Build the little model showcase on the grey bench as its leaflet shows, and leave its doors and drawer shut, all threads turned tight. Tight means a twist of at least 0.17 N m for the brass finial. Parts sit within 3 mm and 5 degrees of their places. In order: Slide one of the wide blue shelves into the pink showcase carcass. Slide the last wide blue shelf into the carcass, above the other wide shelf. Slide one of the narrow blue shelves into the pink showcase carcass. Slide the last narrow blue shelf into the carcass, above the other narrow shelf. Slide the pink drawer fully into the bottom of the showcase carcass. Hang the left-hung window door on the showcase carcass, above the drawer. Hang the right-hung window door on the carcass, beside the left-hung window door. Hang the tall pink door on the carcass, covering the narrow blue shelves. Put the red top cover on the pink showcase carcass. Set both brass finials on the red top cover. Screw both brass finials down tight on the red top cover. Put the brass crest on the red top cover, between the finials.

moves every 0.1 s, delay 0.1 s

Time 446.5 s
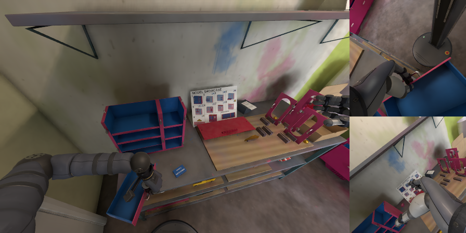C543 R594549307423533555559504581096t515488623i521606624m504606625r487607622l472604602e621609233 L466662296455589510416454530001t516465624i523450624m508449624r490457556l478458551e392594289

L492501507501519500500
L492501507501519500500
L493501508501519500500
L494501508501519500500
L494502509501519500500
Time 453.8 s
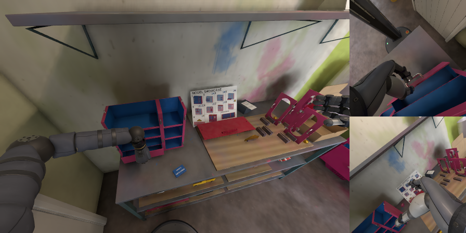C543 R594549307423533555559504581096t515488623i521606624m504606625r487607622l472604602e621609234 L452663338487579559483439578013t515471625i524443626m506444626r490460566l478461559e393582297

L502505491518498504500t500495500i500502500m500500499
L502507493515499503500t500495500
L501511496511499502500t500497501m500499501
L500513502507499502500t500495499i499503499m500502500
L498513509t501487496i499507497m499506498r500500497l500500498
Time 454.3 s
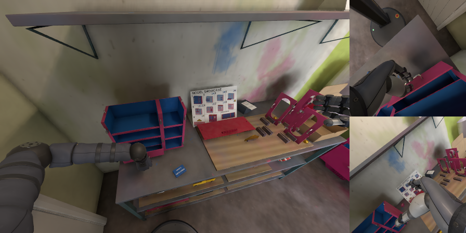C543 R594549307423533555559504581096t515488623i521606624m504606625r487607622l472604602e621609234 L452667336482562576485421560003t515463624i524445626m506444625r490460566l479461559e392587294

L497510514t500499500i500499500m500499500r499500500l500500501
L495505516m500498501r500500501l500500501
L495501518
L495500518m500498501
L496500516t500504501
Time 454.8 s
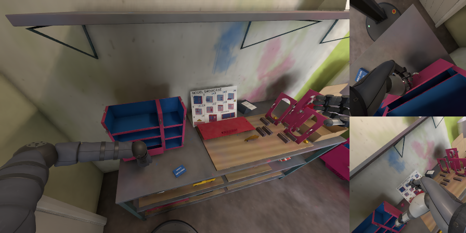C543 R594549307423533555559504581096t515488623i521606624m504606625r487607622l472604602e621609234 L450670345481562576486421560000t515460624i523445626m506446625r490460566l479461560e394587296

L497500513m500497501
L498500510t500505501m501497501
L499500507t500505502
L499500503t499505502
Lt499506502
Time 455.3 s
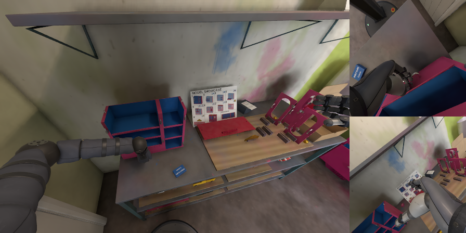C543 R594549307423533555559504581096t515488623i521606624m504606625r487607622l472604602e621609234 L449669349481562576485421560000t516460624i524444626m507444625r490460566l479461560e395587297

hold
Lt499507502
Lm500498502
L499500500t499517501i500492500m500489501
L500499497t499525500i500487500m500481501
L502495491t499527499i501488500m499479500
L504491485500499499500t499524499i500488500m499483500
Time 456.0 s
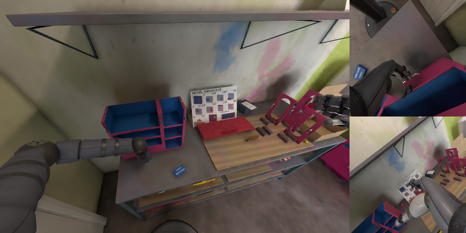C543 R594549307423533555559504581096t515488623i521606624m504606625r487607622l472604602e621609234 L450668347481562576485421560030t515477624i524434625m506428626r490460566l479461560e394586296

L507483483500496498500t500508500i500495500m500498500
L508473483500493497500t500493501i500499500m500506500
L510462487499490495500t500489501
L511453492499488493500t500491500m500505500
L511448497499486492500i500501500e496480504
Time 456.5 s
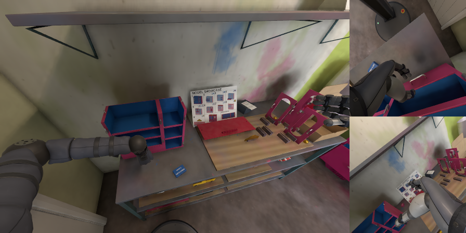C543 R594549307423533555559504581096t515488623i521606624m504606625r487607622l472604602e621609234 L454654339477564574473423558034t515479624i524430625m506429625r490460566l479461560e391583295

L510447499498485492500e498478506
L510449499498485493500
L509455499499487494500
L507465500499490495500
L505476500499493496500
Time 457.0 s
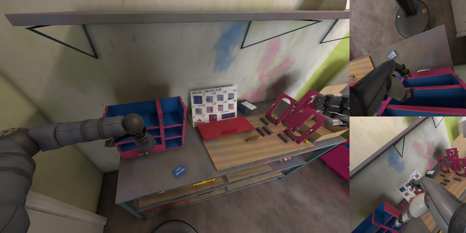C543 R594549307423533555559504581096t515488623i521606624m504606625r487607622l472604602e621609233 L459628338468569565449430550030t515476624i524431625m506431625r490460566l479461560e390573297

L502487500500496498500
L500495500
L500499500
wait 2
B500500499
B500500493
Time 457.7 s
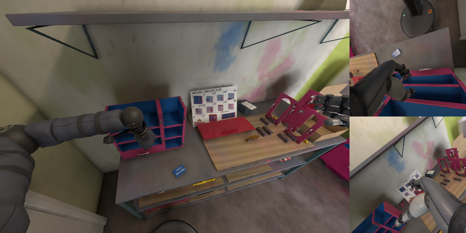C543 R594549307423533555559504581096t515488623i521606624m504606625r487607622l472604602e621609233 L460623338466570563445431547030t515476624i524431625m506431625r490460566l479461560e390571298

B500500485
B500500476
L501500500 B500500468
R502500499 B500500461
L501500500 B500500455
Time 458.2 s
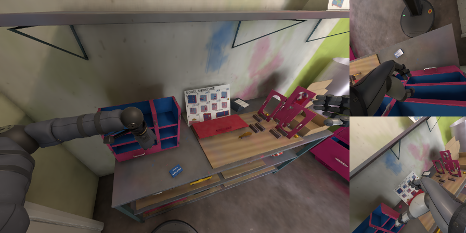C543 R594549307423533555559504581096t515488623i521606624m504606625r487607622l472604602e621609231 L460623338467570563445431547030t515476624i524431625m506431625r490460566l479461560e392571300

L501500500 B500500448
R500500499 B500500442
B500500436
B500500432
B500500427
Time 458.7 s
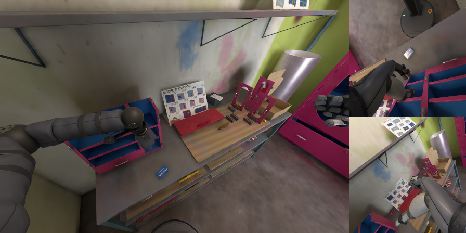C543 R594549306423533555559504581096t515488623i521606624m504606625r487607622l472604602e621609230 L460623338467570563445431547030t515476624i524431625m506431625r490460566l479461560e393571301

B500500424
R500500499 B500500421
B500500419
L501499500 B500500418
B500500417
